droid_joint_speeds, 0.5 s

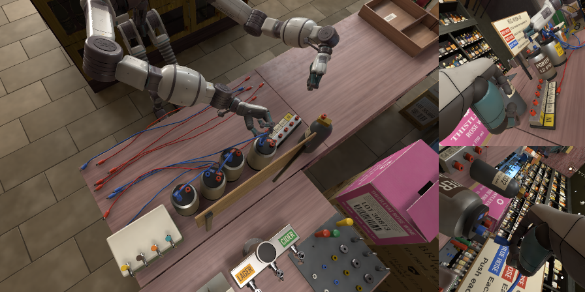R joints 135 22 -123 88 -8 -36 38, 997 34 292, 97 -19 -12, 19 98 -4, 0, tips 24 47 133, 28 65 136, 9 56 79. L joints 74 38 -5 70 87 -77 -53, 887 428 195, 31 -35 -88, -57 67 -47, 10, tips 24 -36 133, 26 -80 135, 8 -54 93. Torso joints 415. Base. Camera 1223 -412 1184, -31 27 -91, 58 81 4

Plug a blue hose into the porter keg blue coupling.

[-0.06, 0.02, 0.04, 0.01, -0.07, -0.04, 0.03, 1.00, 0.000, 0.000, 0.000, 0.000, 0.000, 0.000, 0.000, 0.000, 0.000, 0.00, 0.00, 0.00, 0.00, 0.00, 0.00, 0.00, 0.91, 0.000, 0.000, 0.000, 0.000, 0.000, 0.000, 0.000, 0.000, 0.000, 0.000, 0.000, 0.000, 0.000]
